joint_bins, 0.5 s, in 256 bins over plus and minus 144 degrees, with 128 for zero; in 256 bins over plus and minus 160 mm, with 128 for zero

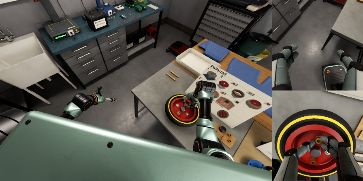R joints 15 8 86 8 -101 111, 497 -288 97, 0 0 -100, -36 -93 0, 15, tips 0 -16 146, 12 16 146, -12 16 147. L joints -32 35 127 21 -53 103, 402 300 151, 60 -11 -79, -18 -98 0, 107, tips 0 63 145, 12 -61 147, -12 -62 147. Torso joints 931. Base. Camera 118 16 797, 50 12 -86, 23 -97 0

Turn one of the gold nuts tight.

128 128 129 128 128 74 34 128 127 128 128 129 128 128 129 127 128 128 128 128 128 128 216 128 128 128 128 128 128 128 128 128 128 128 128 128
